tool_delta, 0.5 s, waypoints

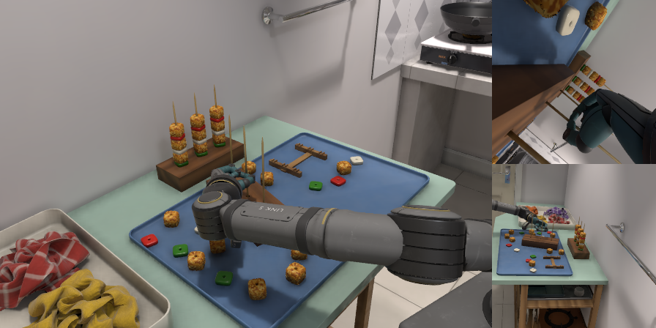R -20 482 772, 68 19 71, -72 2 69, 0, tips 15 31 90, 16 43 92, 6 37 56. Base. Camera 578, -2 51 86, 100 5 0

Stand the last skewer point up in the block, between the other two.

R485502465498505499504t500494500i499509500m500500502 B500500500
